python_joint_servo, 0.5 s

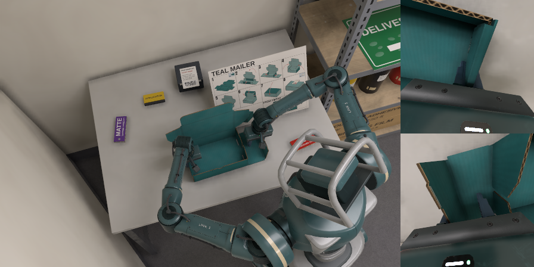R joints 97 30 -116 105 -90 61 -86, 427 -91 818, 3 9 -100, 35 93 10, 44. L joints 80 36 -92 82 83 -80 26, 528 193 815, 1 -1 -100, 35 94 0, 10. Torso joints 343. Base. Camera -62 430 2324, 40 -21 -89, -60 -80 -8
right.servo_j([1.696, 0.523, -2.031, 1.837, -1.571, 1.063, -1.493])
right.gripper.move(0.044)
left.servo_j([1.391, 0.629, -1.601, 1.424, 1.447, -1.405, 0.445])
left.gripper.move(0.010)
torso.move(0.343)
base.move(0.000, 0.000, 0.000)

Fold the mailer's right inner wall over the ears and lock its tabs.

right.servo_j([1.700, 0.484, -2.013, 1.803, -1.550, 1.086, -1.492])
left.servo_j([1.374, 0.622, -1.611, 1.412, 1.440, -1.388, 0.438])
left.gripper.move(0.009)
